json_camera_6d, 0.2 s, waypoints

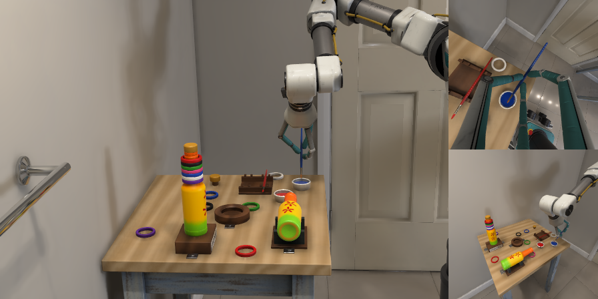R 216 3 1770, 11 59 80, 99 -1 -13, 15, tips 0 -6 199, 16 9 199, -15 9 200. Camera 636, -5 -95 -30
{"arm": {"position": [0.216, 0.003, 1.770], "rotation": [0.068, -0.807, 0.587, 0.992, -0.008, -0.126], "gripper": 0.015, "thumb": [0.000, -0.006, 0.199], "index": [0.016, 0.009, 0.199], "middle": [-0.015, 0.009, 0.200]}}

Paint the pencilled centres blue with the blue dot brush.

{"arm": {"position": [0.218, 0.013, 1.774], "rotation": [0.068, -0.806, 0.588, 0.992, -0.009, -0.127], "gripper": 0.000, "thumb": [0.000, 0.003, 0.196], "index": [0.016, 0.002, 0.198], "middle": [-0.014, 0.001, 0.199]}}
